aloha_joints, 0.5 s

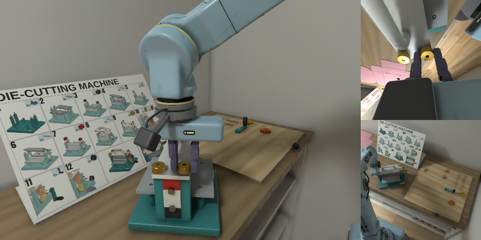R joints -29 17 2 105 -19 67 71, 449 228 145, -1 1 -100, -85 -52 0, 24. Torso joints 453. Base. Camera 227 464 336, 64 -70 -32, -75 -66 -3
[-0.498, 0.303, 0.036, 1.838, -0.325, 1.178, 1.234, 0.33, 0.453, 0.000, 0.000, 0.000]

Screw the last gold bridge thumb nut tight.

[-0.647, 0.294, -0.176, 1.858, -0.258, 1.174, 2.218, 0.25, 0.453, 0.000, 0.000, 0.000]
